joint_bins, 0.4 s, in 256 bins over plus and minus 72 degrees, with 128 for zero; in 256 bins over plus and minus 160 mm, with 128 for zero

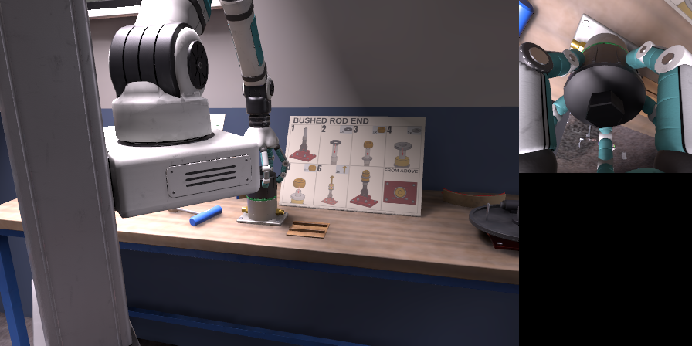R joints -47 42 101 0 36 118, 430 395 944, 0 0 -100, 32 -95 0, 81, tips 0 -48 147, 45 -15 147, 28 39 146, -29 40 146, -47 -15 146. Torso joints 798. Camera -113 -629 1268, 45 86 -26, 88 -47 -4

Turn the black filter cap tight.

128 128 128 127 129 199 107 128 128 128 128 128 128 128 128 128 128 128 128 128 128 128 128
